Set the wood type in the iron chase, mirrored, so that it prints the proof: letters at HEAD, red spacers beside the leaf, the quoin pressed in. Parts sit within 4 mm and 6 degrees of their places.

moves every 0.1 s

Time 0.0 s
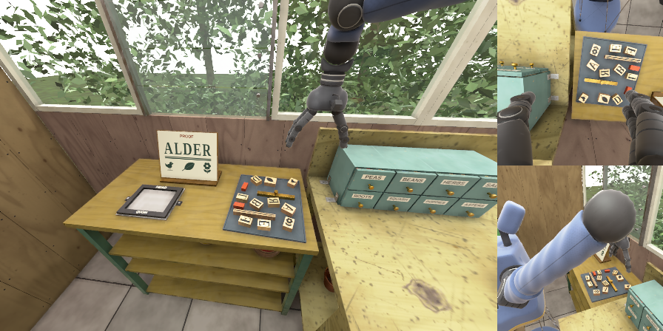C536 R555567375499600501401499512152t500408677i515590678m485590678e630463294

R499499499
R498497499
R498494499e501497501
R499489499e501491501
R499484499e502487502
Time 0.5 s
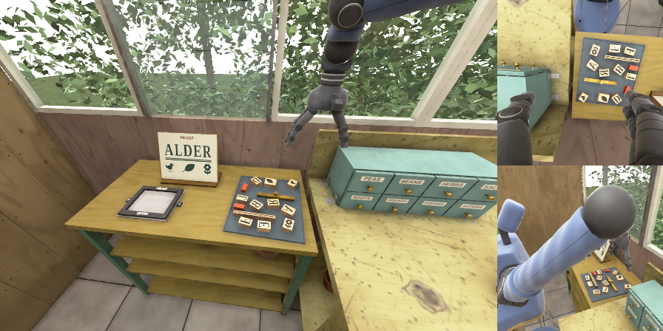C536 R555567375499600500401499512152t500408677i515590678m485590678e629463293

R498480498e502484502
R498476499e501481501
R499473499e500479500
R499474499e500479500
R499477499e501481501
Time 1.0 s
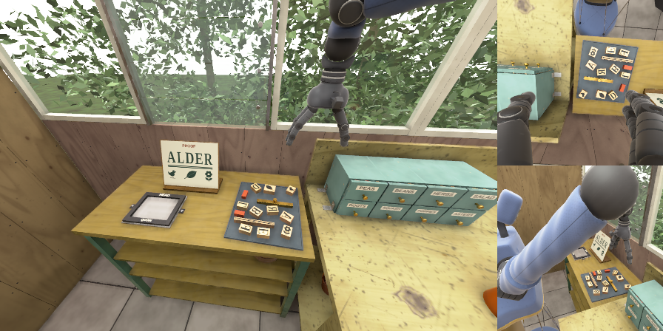C536 R555565375499600500401499512152t500408677i515590678m485590678e629462293

R498479499e501482502
R498479499e501482501
R499479499e501482501
R499479499e501482501
R498479499e501482502
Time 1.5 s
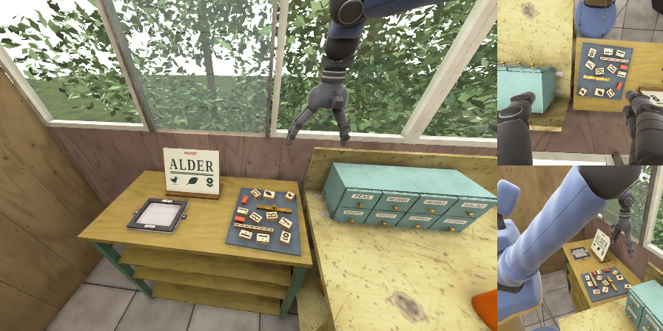C536 R555565375499600500401499512152t500408677i515590678m485590678e629463293

R498478499e501482502
R499479499e502482501
R499479499e502482501
R499479499e501482502
R498479499e501482502
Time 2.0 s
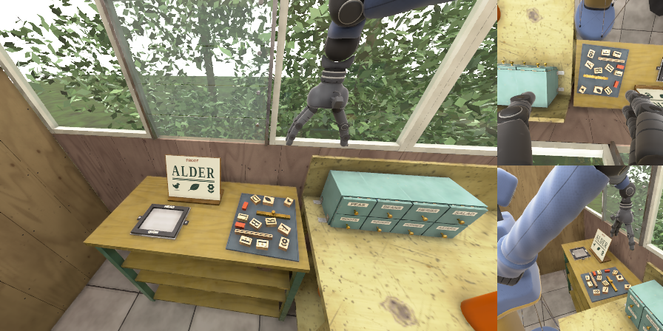C536 R555565375499600500401499512152t500408677i515590678m485590678e629463293

R498479498e501482501
R498478498e501482501
R499479499e501482501
R499480499e502483502
R498479499e502482502
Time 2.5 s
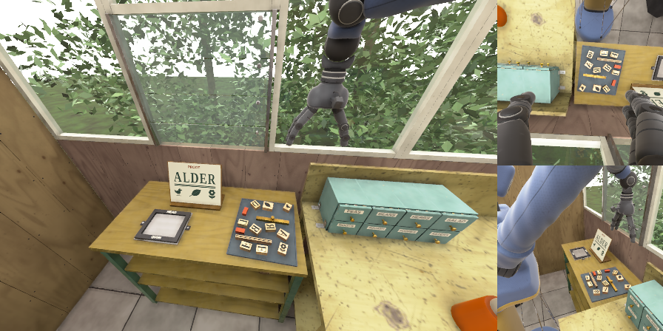C536 R555565375499600500401499512152t500408677i515590678m485590678e629463293

R498477499e501481501
R498479499e501482501
R498481498e502483502
R499484498e502483503
R499488499e502487503
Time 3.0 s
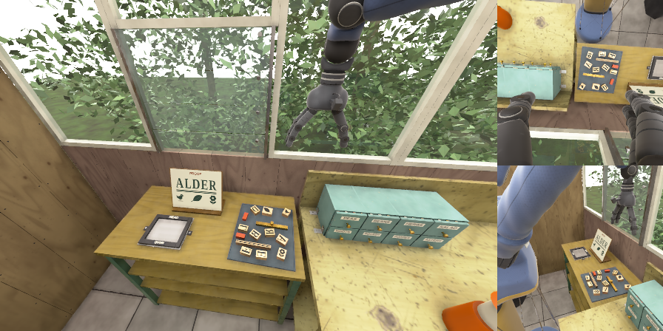C536 R555567375499600500401499512152t500408677i515590678m485590678e629463293

R498493499e502495502
hold
hold
hold
hold
hold
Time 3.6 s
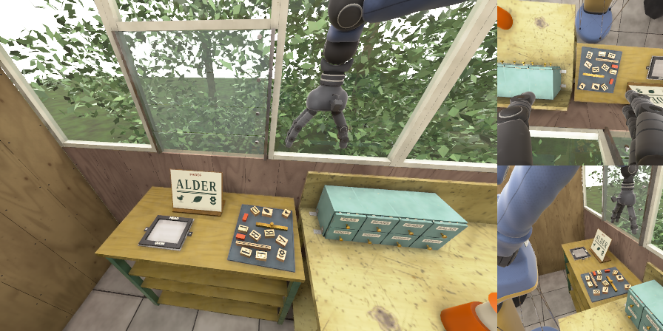C536 R555567375499600500401499512152t500408677i515590678m485590678e629463293

B500500503
B500500514
B500500530
B500500546
B500500557
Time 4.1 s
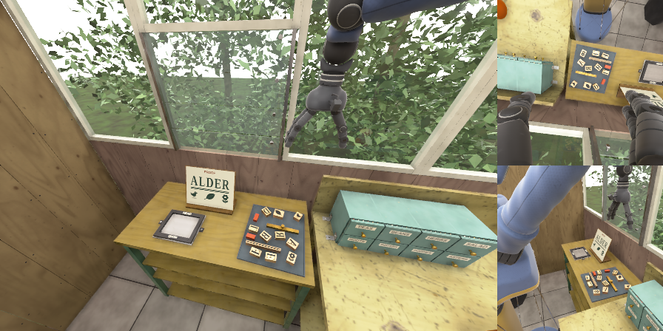C536 R555567376499600500401499512152t500408677i515590678m485590678e630463291

B500500564
B500500566
B500500563
B500500555
B500500544
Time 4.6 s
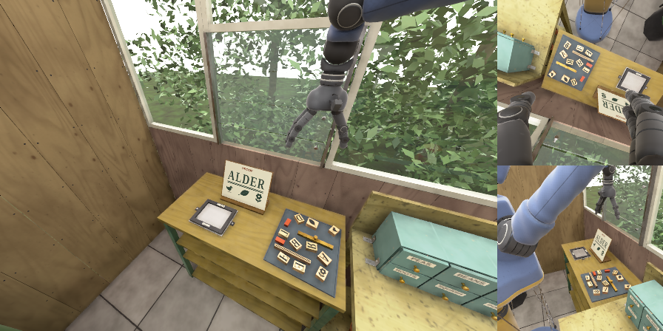C536 R555567375500600500401500512152t500408677i515590678m485590678e631463291

B500500529
B500500512
hold
hold
B500500500
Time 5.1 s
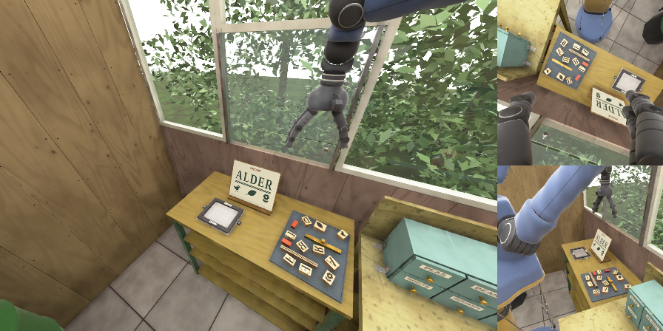C536 R555567375499600500401499512152t500408677i515590678m485590678e629463293

hold
hold
hold
hold
hold
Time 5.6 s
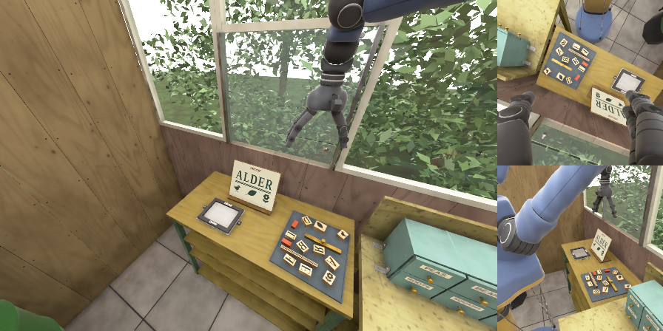C536 R555567375499600500401499512152t500408677i515590678m485590678e629463293

hold
hold
hold
R504494503t500508500i500492500m500492500
R513489507t500512500i500488500m500488500
R525490514500498500500t500511500i500489500m500489500
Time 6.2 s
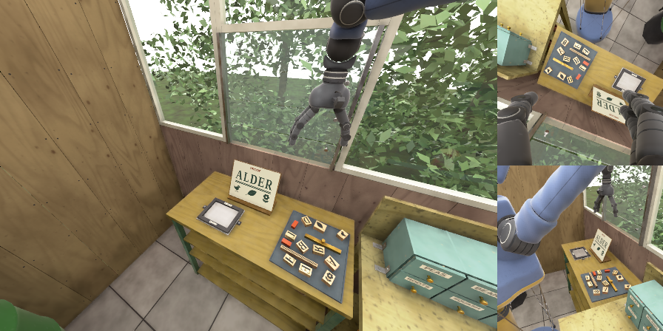C536 R558565377499600500401499512145t500415677i515583679m485583679e630462293

R535497520500496499500t500509499i500490499m500490499e505503499
R534516521500496499500t500507500i500489500m500489500e507510505
R527535517500496499500t500506500i500489500m500489500e512519512
R518549511500495499500t500506500i500488500m500488500e514525516
R510553506501495499500t500507500i500489500m500489500e514526517
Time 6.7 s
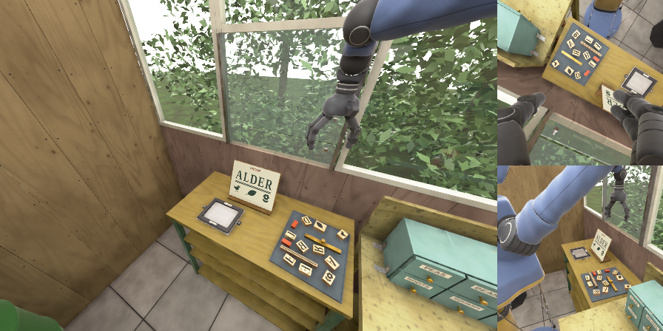C536 R574577387499600499400499504116t500427677i515566678m485566678e634469296

R506555503501496499500t500507500i500489500m500489500e513527517
R504555501501496500500t500508500i500489500m500489500e512528517
R504556501501495500500t500508500i500488500m500488500e510529518
R503555501501495500500t500509500i500488497m500488497e509530519
R502555500501495500500t500509499i500488491m500488491e507531519
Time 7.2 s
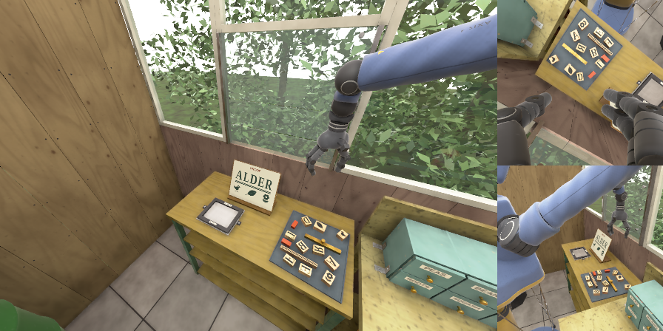C536 R578609389500600500400500495087t500439677i515549678m485549678e639484306

R502556500501495500500t500510499i500488485m500488485e506531519
R501556500501496500500t500509500i500488485m500488485e504531520
R501555500501496500500t500511494i500490490m500490490e503532520
R501555500500495500500t500512489i500497496m500497496e503533519
R500555499500495500500t500512485i500498499m500498499e502534519
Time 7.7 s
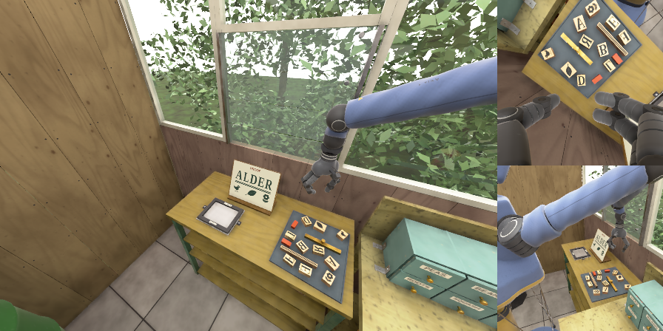C536 R579641390500600499401500486053t500456671i515531660m485531660e640500317

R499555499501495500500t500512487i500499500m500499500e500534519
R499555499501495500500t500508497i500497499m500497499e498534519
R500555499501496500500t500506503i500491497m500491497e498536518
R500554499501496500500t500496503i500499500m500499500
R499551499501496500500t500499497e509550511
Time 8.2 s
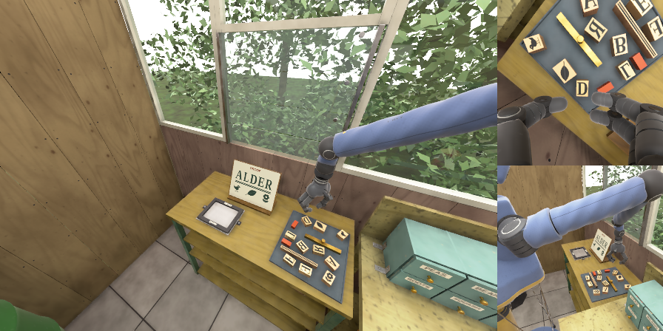C536 R580673390501600499403500477036t500467664i515526659m485526659e638518328

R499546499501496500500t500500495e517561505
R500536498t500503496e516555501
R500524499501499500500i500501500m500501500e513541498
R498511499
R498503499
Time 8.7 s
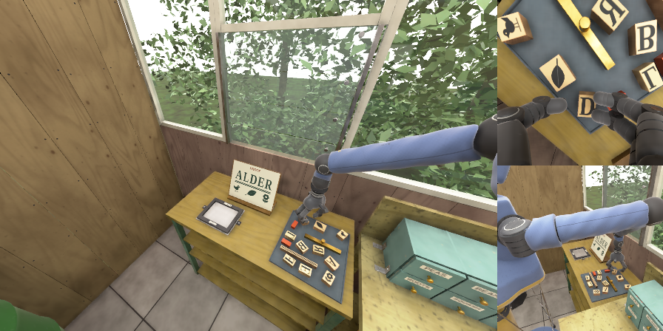C536 R579691389500600500404500473039t500468659i515530660m485530660e644541329

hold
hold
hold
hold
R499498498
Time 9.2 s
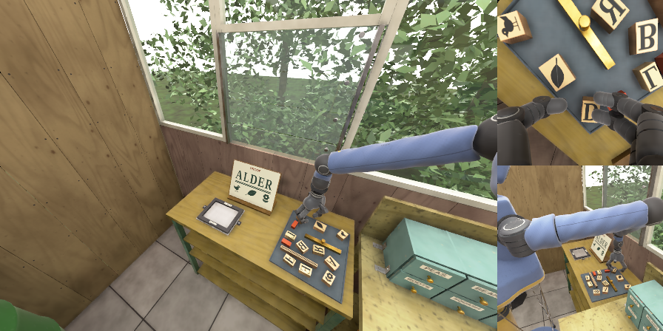C536 R580691390501600500404500474039t500468658i515530660m485530660e644541329

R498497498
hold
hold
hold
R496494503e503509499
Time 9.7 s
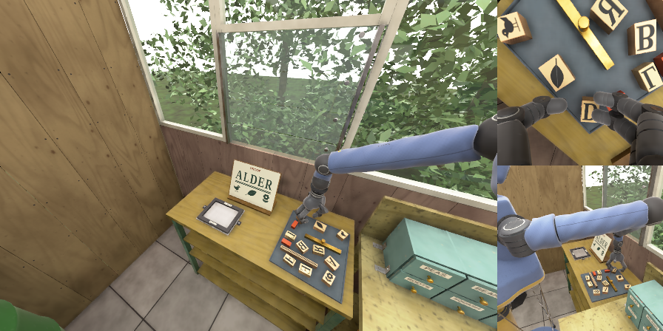C536 R579690390501600500404501473039t500468658i515530660m485530660e644541329

R492490507e504514499
R485492513500501500500
R480497518
R482503515500501500500
R489506509
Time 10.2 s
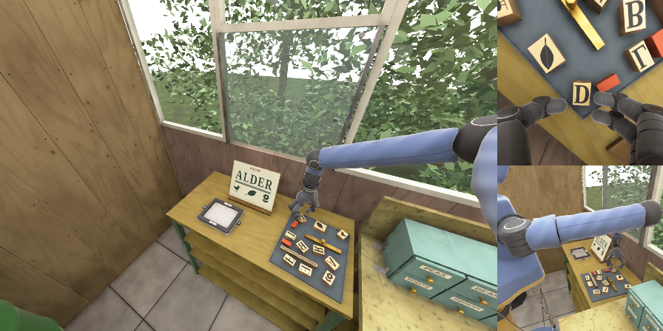C536 R572690397500600499403500475039t500468658i515530660m485530660e640546333

R495504504
hold
hold
hold
hold
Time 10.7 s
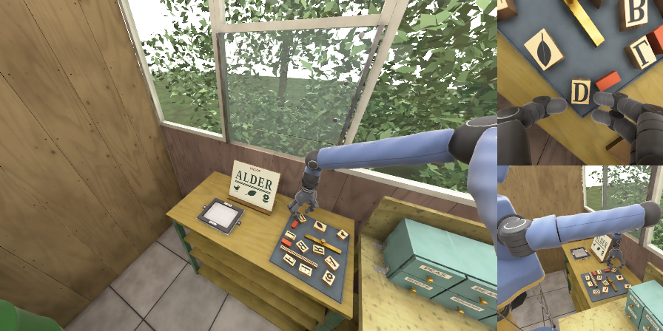C536 R571690398500600500403500475039t500468658i515530660m485530660e639547334

hold
hold
hold
hold
R498505499t500502500i500499500m500499500
R498512499500499500500t500504499i500497499m500497499
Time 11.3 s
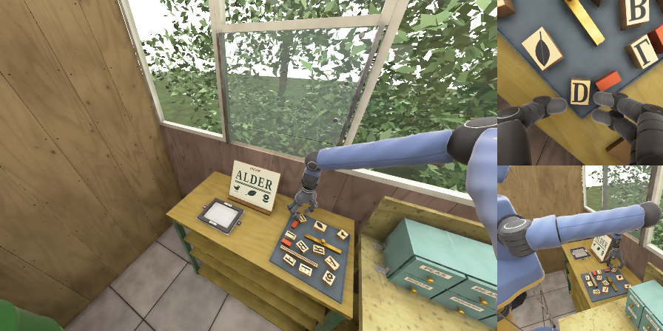C536 R571692398500600500403500475038t500469658i515530660m485530660e638548334

R498514499t500502500i500499500m500499500
R499510499t500504499i500497499m500497499
R499506499t500499500i500500501m500500501
R499504499
Rt500498501
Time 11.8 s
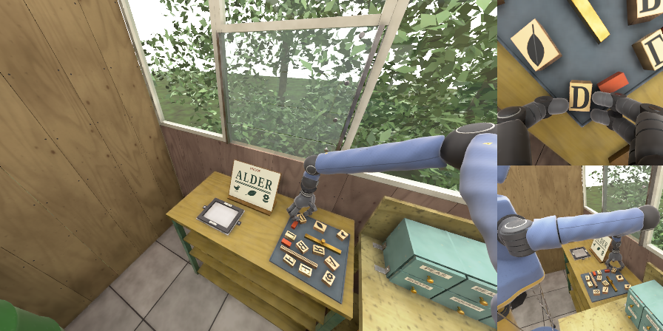C536 R571698398500600500403500474035t500470658i515528660m485528660e638552335

hold
R498499499
hold
Rt500505500i500495500m500495500
Rt500506500
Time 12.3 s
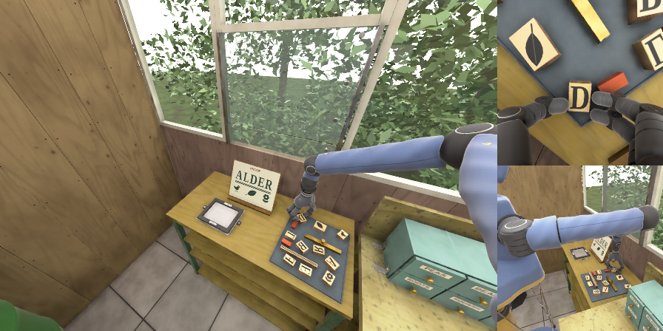C536 R571698398500600500403500474031t500472659i515526661m485526661e638552335

Ri500494500m500494500
Rt500499500i500499500m500499500
Rt500500499i500498499m500498499
Rt500502498i500498498m500497498
Rm500498498
Rt500504498i500497499m500497499
R499497499
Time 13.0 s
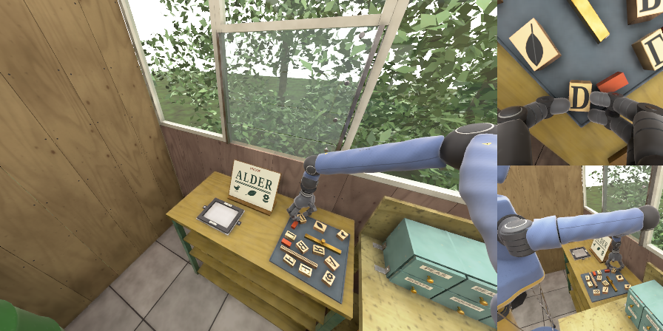C536 R571698398500600500403500474028t500473659i515524660m485524660e638552335

R499488499
R497478498t500505498m500496499e500487499
R485468496500503500500i500496499e495483502
R471464495500507500500e491486505
R456473492500509499500e480493513
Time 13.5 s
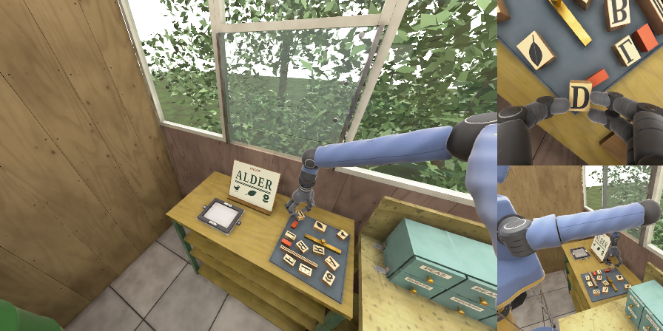C536 R565686397500600500402500479028t500473659i515524661m485524660e636545335

R445485490500510499500e473499518
R440494489500511500500e467505521
R440498489500512500500
R441498492500511500500
R440499496500511500500e458511522
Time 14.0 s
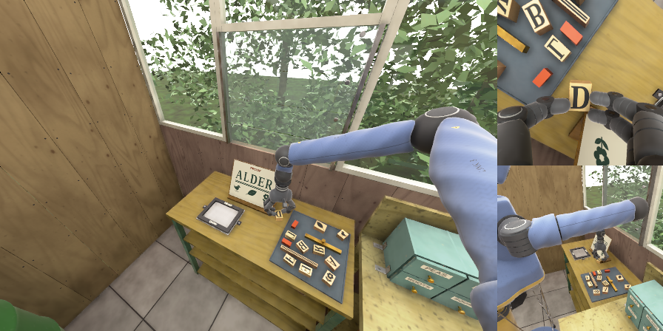C536 R534681392500600500400500500028t500473659i515524661m485524660e619546347

R440499502500511500500e453510522
R440498507500511501500e451510520
R441499513500511501500
R442499517500511500500
R443499521501511500500
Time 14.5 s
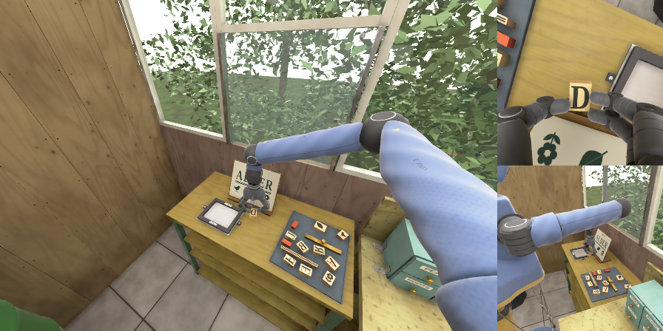C536 R501682397500600499402500521028t500473659i515524661m485524660e592552358

R444499522501511500500e447510512
R444499522501511500500e444510510
R445499523501511500500e443512507
R447503521501510500500e443515505
R452508519501509500500e446517501
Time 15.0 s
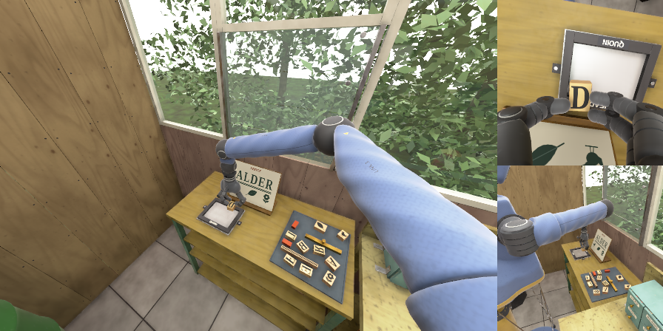C536 R472683410500600499409501541028t500473659i515524661m485524660e561558362

R466511513502506501500
R482513507502503501500
R494508503
hold
hold
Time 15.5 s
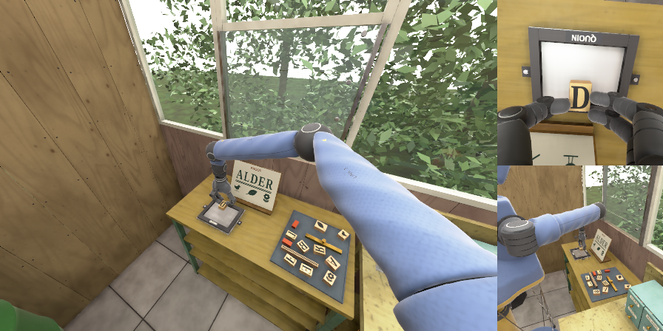C536 R462687414500600500412500547028t500473659i515524661m485524660e550562362

hold
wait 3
R500499499
hold
R500499499500500499500
hold
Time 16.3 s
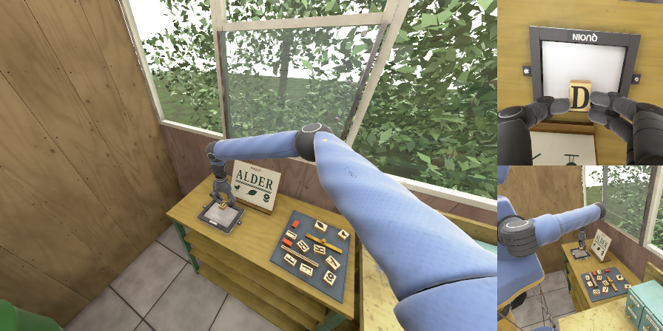C536 R462687414500600500412500547028t500473659i515524661m485524660e550562362

hold
R500500500
R500501500500500501500
R500502501
R500502502501501501500
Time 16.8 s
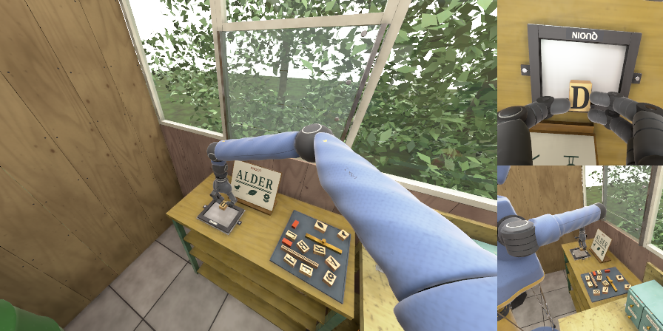C536 R462688415499600500412499547028t500473659i515524661m485524660e550563362

R500503501
R501503501
R500503501500500501500
R499503500
R499504499
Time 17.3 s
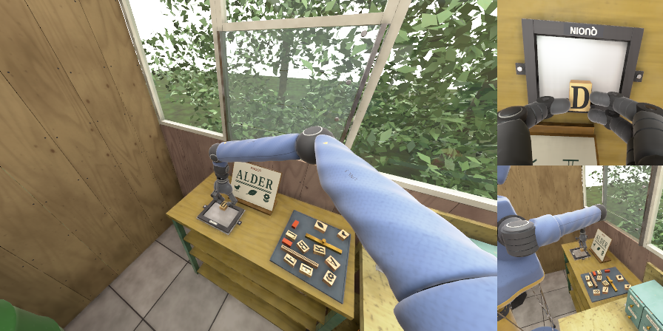C536 R463691416498600501412498548028t500473659i515524661m485524660e551565362

R499504499
R499504499
R499504498
R500505498
R500505499
